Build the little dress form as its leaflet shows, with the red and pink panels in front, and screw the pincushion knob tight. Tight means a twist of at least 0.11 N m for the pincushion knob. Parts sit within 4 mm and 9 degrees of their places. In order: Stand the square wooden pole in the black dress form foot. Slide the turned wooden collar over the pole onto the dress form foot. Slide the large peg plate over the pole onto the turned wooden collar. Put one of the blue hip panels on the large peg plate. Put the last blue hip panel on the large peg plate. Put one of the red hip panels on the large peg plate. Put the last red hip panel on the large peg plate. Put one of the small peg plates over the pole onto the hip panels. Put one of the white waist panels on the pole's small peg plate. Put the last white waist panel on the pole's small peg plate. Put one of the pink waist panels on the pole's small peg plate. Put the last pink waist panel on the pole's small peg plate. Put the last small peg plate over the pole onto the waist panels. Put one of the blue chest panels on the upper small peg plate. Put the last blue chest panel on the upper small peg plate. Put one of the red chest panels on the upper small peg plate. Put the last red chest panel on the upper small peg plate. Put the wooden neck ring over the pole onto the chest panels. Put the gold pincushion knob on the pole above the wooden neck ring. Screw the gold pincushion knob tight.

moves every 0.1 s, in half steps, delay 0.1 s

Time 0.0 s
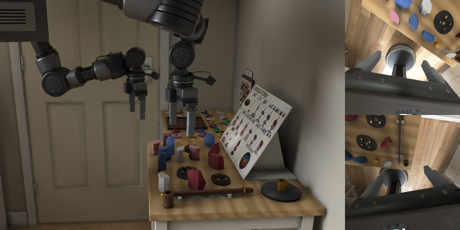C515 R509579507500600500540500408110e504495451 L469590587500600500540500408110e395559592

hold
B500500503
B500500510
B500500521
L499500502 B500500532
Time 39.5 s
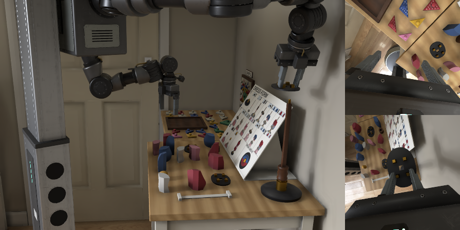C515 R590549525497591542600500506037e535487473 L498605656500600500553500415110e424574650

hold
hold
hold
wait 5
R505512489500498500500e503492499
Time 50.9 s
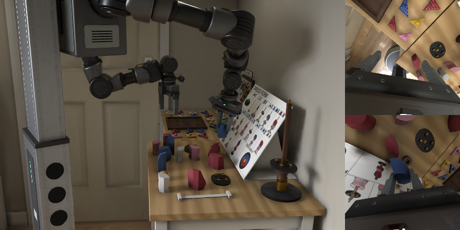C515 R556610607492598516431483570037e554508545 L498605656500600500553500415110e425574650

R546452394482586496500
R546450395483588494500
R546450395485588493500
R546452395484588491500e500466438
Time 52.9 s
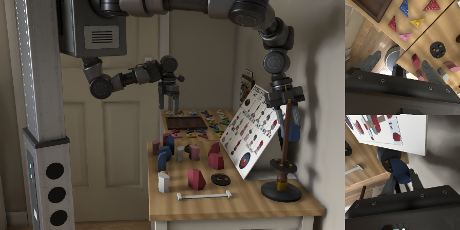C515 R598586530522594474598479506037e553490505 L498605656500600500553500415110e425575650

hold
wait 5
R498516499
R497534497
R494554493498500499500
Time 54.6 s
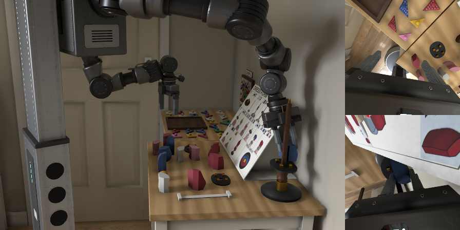C515 R596602528523594474597478507037e553499508 L498605656500600500553500415110e425574650

R500512500
R500512500
R499510502
hold
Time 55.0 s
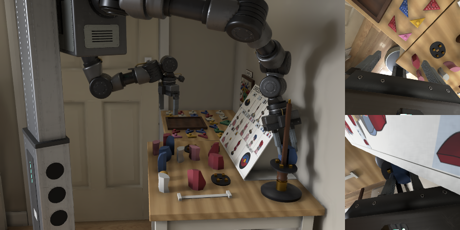C515 R596605528523594474597478507037e553500508 L498605656500600500553500415110e425574650

hold
hold
R498500499500500500514
R498500499500500500510
hold
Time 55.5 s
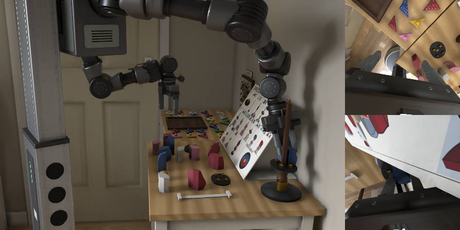C515 R596605528523594474597478507037e553501509 L498605656500600500553500415110e425574650

R500500500
hold
hold
R500500500
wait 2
R496482505500500500511
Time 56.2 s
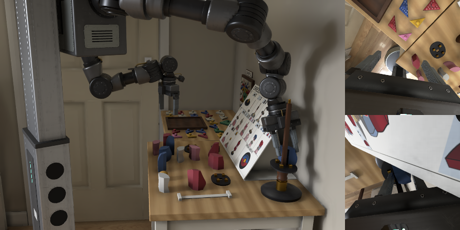C515 R596605528523594474597478507047e553501509 L498605656500600500553500415110e425574650

R488466512
R469454525504502500500
R446456537508502502500
R425478549514504502500
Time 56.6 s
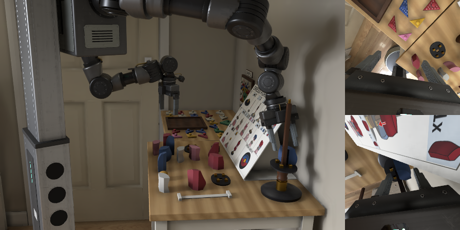C515 R593600530523594474597478507058e552498507 L498605656500600500553500415110e425574650

R407508554518504504500e494500480
R398526555522504506500
R397530556522504506500
R396530558522504506500
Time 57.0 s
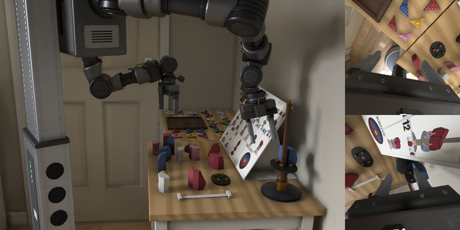C515 R576599541521597485598479502058e551497502 L498605656500600500553500415110e425574650

R396528560523504506500
R395526557523504506500
R397526556522506506500e497530503
R397528556522506506500e497534512
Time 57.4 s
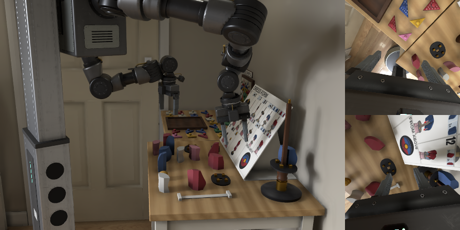C515 R556605553517598500598483496058e550503501 L498605656500600500553500415110e425574650

R399526557522504506500e494540513
R397526556523504506500e491546511
R396526558523504506500
R397526556521504507500
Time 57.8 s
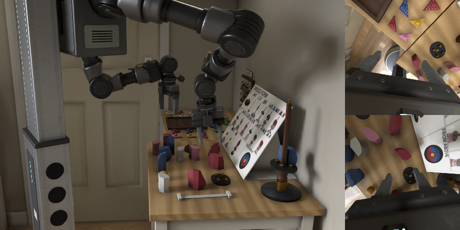C515 R535610564514598514599487490058e549511504 L498605656500600500553500415110e425574650

R397524556521504507500
R399524557523504506500
R402524556523504506500
R407522550519504506500e463570503
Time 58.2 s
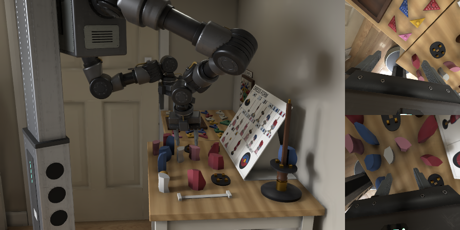C515 R514615576510595528599494485058e545524508 L498605656500600500553500415110e425574650

R417518546517502506500e463562505
R440512534514502504500e468548498
R463510523510502502500e475534493
R481504513
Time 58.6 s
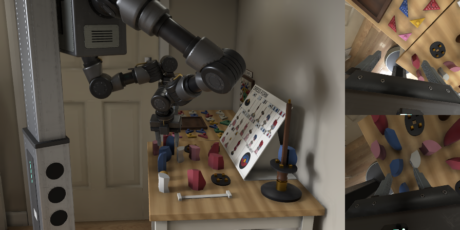C515 R498619585507592539598499483058e538537509 L498605656500600500553500415110e425574650

R490502507
R497500503503500499500
hold
hold
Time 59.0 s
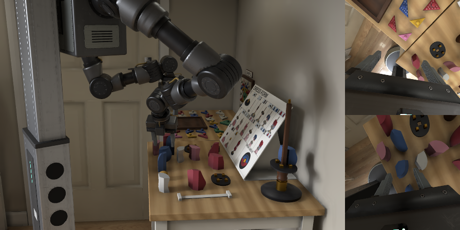C515 R495620587508591541598500482058e536540509 L498605656500600500553500415110e425574650

R500500500
hold
hold
R502514510
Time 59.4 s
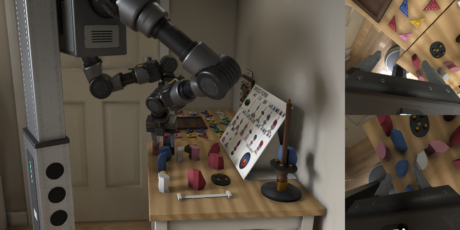C515 R495620587508591542598500482058e535540508 L498605656500600500553500415110e425574650

R503528517
R505540522
R504542520
R503538517
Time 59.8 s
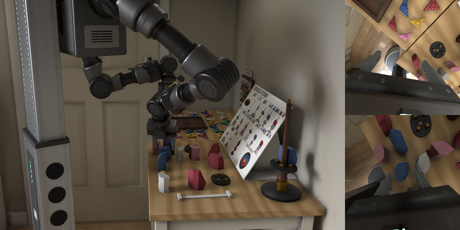C515 R496626590508591542598500482058e533544511 L498605656500600500553500415110e425574650

R501526512
R499512506
R499504502
R500500500
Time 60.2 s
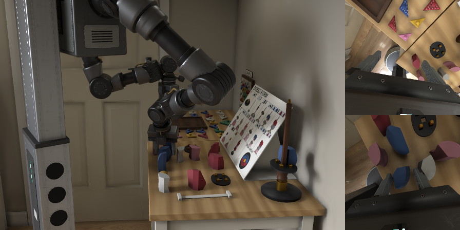C515 R496631592508591542598500482058e532546513 L498605656500600500553500415110e425574650

hold
hold
R500500500500500500476
hold
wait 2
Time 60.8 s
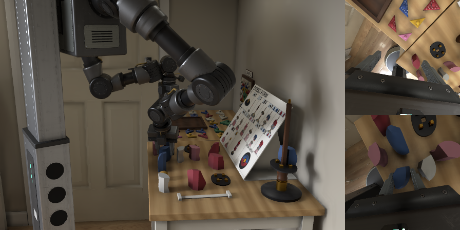C515 R496631592508591542598500482039e532546513 L498605656500600500553500415110e425574650

hold
hold
R500500500500500500495
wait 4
R500482500e511488505
R500460496502498501500
R505434476505492504500
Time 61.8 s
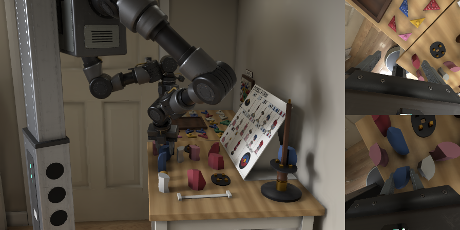C515 R496628592508590542598500482038e533545513 L498605656500600500553500415110e425574650

R508418453510486507500
R511410432516482509500
R511412424518480513500
R512414422520478514500
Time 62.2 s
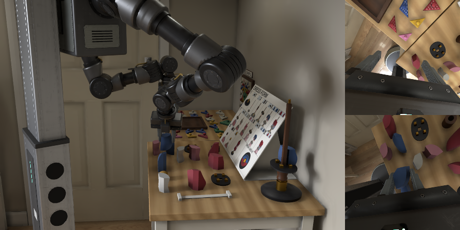C515 R498612582499587549600506492038e536533500 L498605656500600500553500415110e425574650

R513414423521478512500
R512412422519476511500
R515412419519478511500
R524420419517480512500
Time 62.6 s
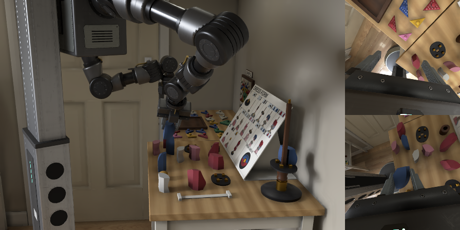C515 R500595566484580558599514509038e531512475 L498605656500600500553500415110e425574650

R536430416512484512500
R558450417504492511500
R579472419495500506500
R594494429488508503500
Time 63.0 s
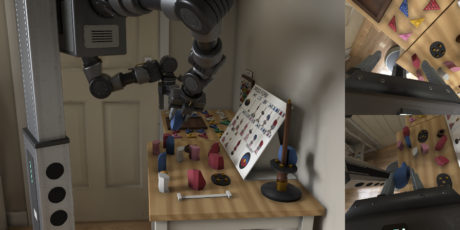C515 R509582549474574562596520518038e520493459 L498605656500600500553500415110e425574650

R603508433484512501500
R606514436482514501500
R608516437480514500500
R606516436478514499500
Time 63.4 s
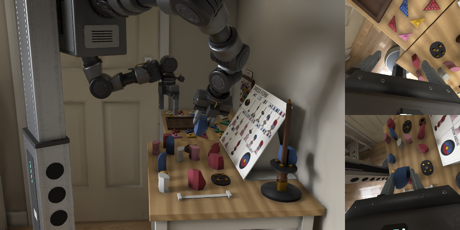C515 R529583535477580555597522508038e516488456 L498605656500600500553500415110e425574650

R604516436478516501500
R606514436480516500500
R605514438480514500500
R607516435478514499500
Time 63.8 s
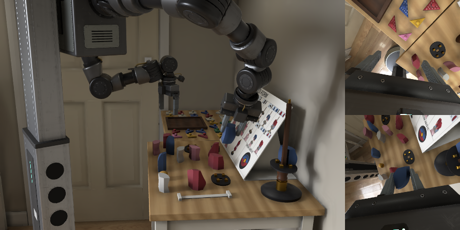C515 R550586522482587546597523494038e520490459 L498605656500600500553500415110e425574650

R606516436478514499500e546516539
R608516442481512498500
R610518451485508495500
R609528477492498490500
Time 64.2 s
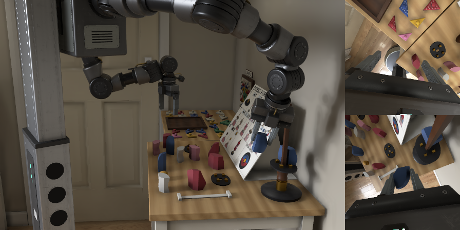C515 R572589510486592536596521483038e528493466 L498605656500600500553500415110e425574650

R609536508500486480500
R596540535509474476500
R579538549512470475500
R555528547512474479500
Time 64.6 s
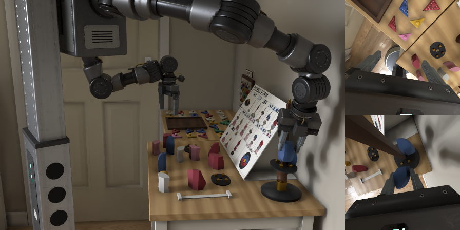C515 R592596512493593537599510494038e540500481 L498605656500600500553500415110e425574650

R535518534509482484500
R518512517506490492500
R509508509502496495500
R505502504
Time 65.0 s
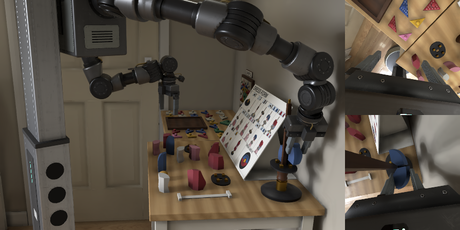C515 R598600518497591542600501506038e544505490 L498605656500600500553500415110e425574650

hold
hold
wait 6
R493508506
R487514509501502498500
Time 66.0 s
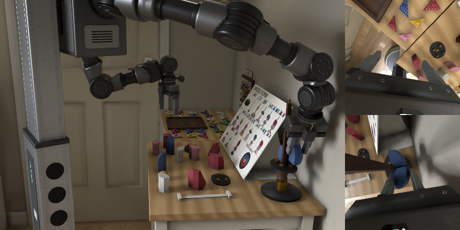C515 R599600518498591542600500506038e544505490 L498605656500600500553500415110e425574650

R488516508
R495510502501502498500
R500508500
R500510500
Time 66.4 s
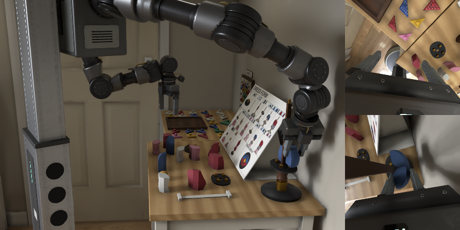C515 R597603519499591542600499505038e543506488 L498605656500600500553500415110e425574650

R499512502
R499512502
R500510500
R500510500
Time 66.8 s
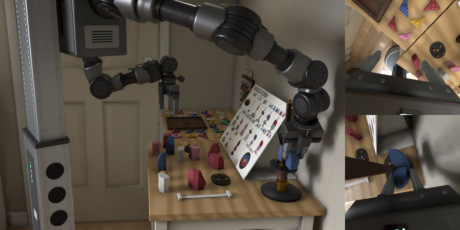C515 R597605519499591542600499505038e543508489 L498605656500600500553500415110e425574650

R500506500
hold
hold
R500502500500500500514
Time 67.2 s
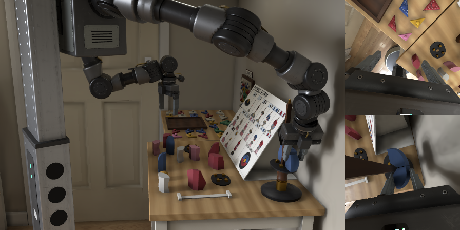C515 R597606519499591542600499504038e543509490 L498605656500600500553500415110e425574650

R500502500500500500510
hold
hold
hold
hold
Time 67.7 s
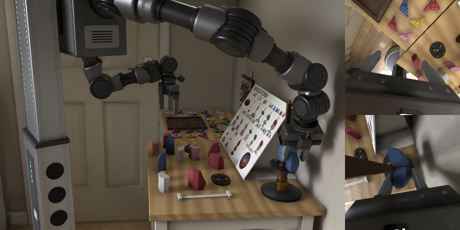C515 R597606519499591542600499505048e543509490 L498605656500600500553500415110e425574650

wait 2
R499482493500500500525 L508500512
R499462484 L516500527
R499434469 L530500554
R494422460 L540500571
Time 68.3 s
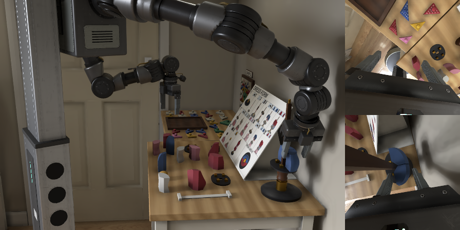C515 R597600516499591542600499504067e542504485 L501605662500600500553500415110e428573652

R464452455 L549498584e552474521
R427498458 L551498585
R401532472 L546498574
R400540494 L536498560
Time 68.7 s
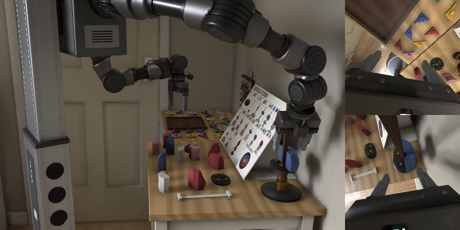C515 R588595509499591542600499504073e535499475 L510605676500600499553500415110e436569655

R407538530 L524500544
R417530566 L515500529
R432522590500496500500e505500504 L508500517
R442518599497490501500e516510518 L505500509
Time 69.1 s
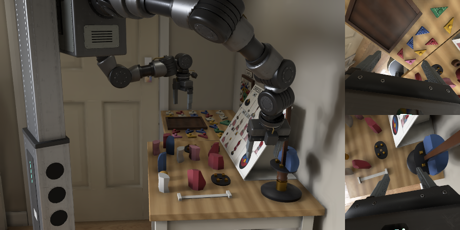C515 R570602516499591542600499505073e527498466 L515605684500600500553500415110e442565660

R445516605497480501500e527520532 L503500503
R443518601497474503500
R444516602495466502500
R444516602493460501500
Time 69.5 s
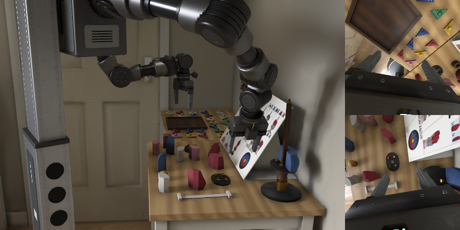C515 R557606540491592538598500522073e534503474 L515605685500600500553500415110e443564661

R443514601493456501500 L499500502
R443514601495456502500
R443516601497456503500e547530594
R443516600498456504500
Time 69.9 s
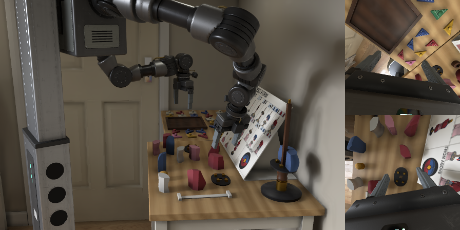C515 R547609558481593531588502547073e541509486 L515605685500600500553500415110e443564661

R443514600498456505500
R442514599499456506500
R442514603501456507500
R443514600501458507500
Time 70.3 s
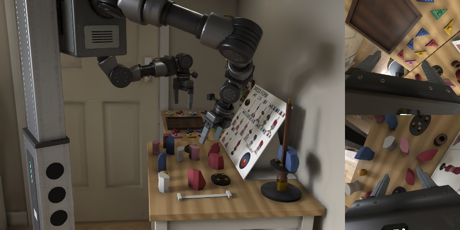C515 R536612578469592523569505572073e549515508 L515605685500600500553500415110e443564661

R443514601502456510500e510522632
R443514600504458511500e501518632
R443514601506458511500e490518632
R443514601508458510500e480518634
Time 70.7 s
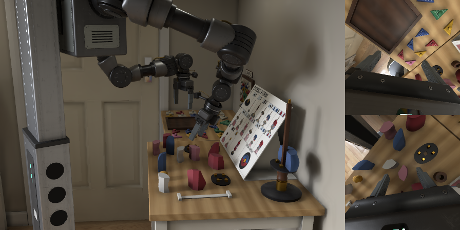C515 R523616601456589513541507591073e550521540 L515605685500600500553500415110e443564661

R443514600509458513500
R443512600511460514500
R447512592509464513500
R454510580508468510500
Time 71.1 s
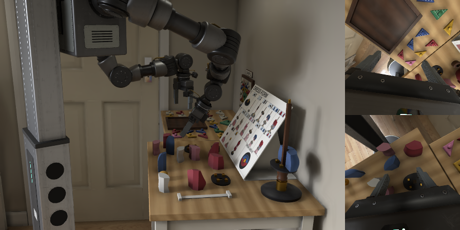C515 R513618619446584505516504599073e545523561 L515605685500600500553500415110e443564661

R468506560506476507500
R478504538505484504500
R490502517504492502500
R494502508502496501500
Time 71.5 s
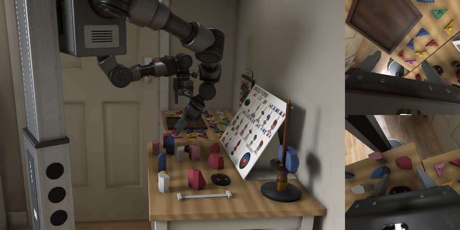C515 R507619630441581500500500600073e536524580 L515605685500600500553500415110e443564661

hold
hold
R500500500500500500500
hold
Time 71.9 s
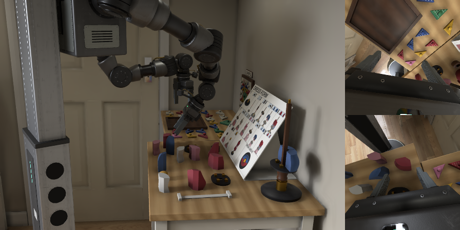C515 R507620630441581499499500600073e534525582 L515605685500600500553500415110e443564661

R500500500
R494510499
R480528500
R467546500
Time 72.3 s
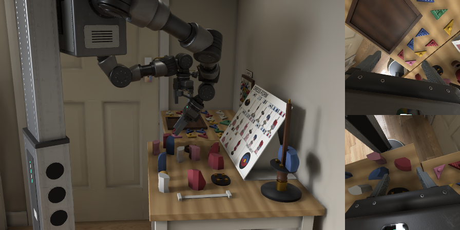C515 R506621630441581499499500600073e534525583 L515605685500600500553500415110e443564661

R458558501
R461556500
R470542497
R484522501
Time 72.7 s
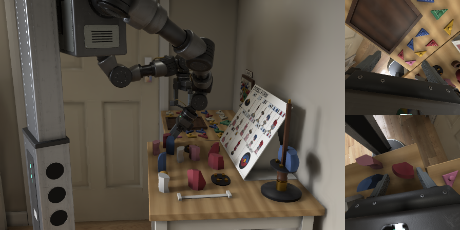C515 R498632630441581499499500600073e528532585 L515605685500600500553500415110e443564661

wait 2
R500500500
hold
R498500499500500500477
hold
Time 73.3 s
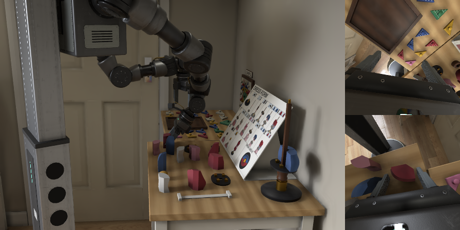C515 R497634631441581499499500600073e525534585 L515605685500600500553500415110e443564661

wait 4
R500500500500500500495
hold
hold
R500480500
